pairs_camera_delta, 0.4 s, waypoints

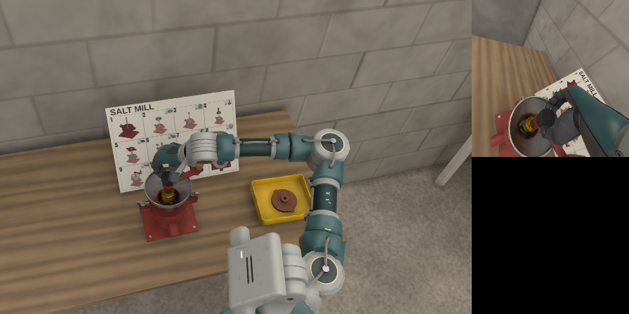R -196 55 1367, -10 60 80, -85 -47 25, 31, tips 15 23 124, 23 69 126, 6 68 125, -10 42 56, -22 42 51. Base. Camera 2153, 10 -59 -80

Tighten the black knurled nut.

position x=+0 y=+0 z=-1 rotation rx=-4.9 ry=+30.1 rz=+39.9 grip=-14 thumb thumb_x=+3 thumb_y=+19 thumb_z=-5 index index_x=-2 index_y=-13 index_z=-4 middle middle_x=+1 middle_y=-10 middle_z=-3 ring ring_x=+0 ring_y=+0 ring_z=+1 little little_x=+0 little_y=+0 little_z=+0 | base forward=+0 left=+0 turn_left=+0.1
